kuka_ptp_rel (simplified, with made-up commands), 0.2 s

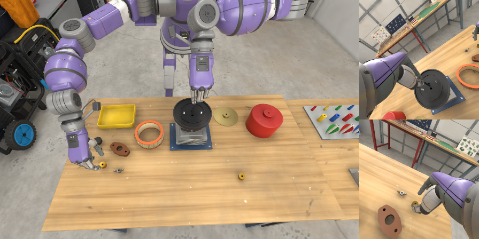R joints 113 49 -89 61 92 -43 13, 693 -325 58, 0 21 -98, 100 1 0, 20, tips 15 22 124, 15 71 125, 6 43 74, -10 40 66. L joints 142 23 -96 99 72 -80 79, 571 3 229, 0 0 -100, -100 -1 0, 0, tips 15 -37 125, 16 -53 126, 6 -44 66, -10 -41 59. Torso joints 341. Base. Camera 939 -57 631, -59 2 -81, 3 100 1

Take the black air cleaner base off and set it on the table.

R: PTP_REL {A1 0.05, A2 0.06, A3 0.02, A4 0.10, A5 -0.04, A6 -0.06, A7 0.06}
R: GRIP(20.5)
R: SET_thumb({thumb_x -0.1, thumb_y -1.8, thumb_z 0.6})
R: SET_index({index_x 0.0, index_y 1.6, index_z 0.5})
L: GRIP(0.6)
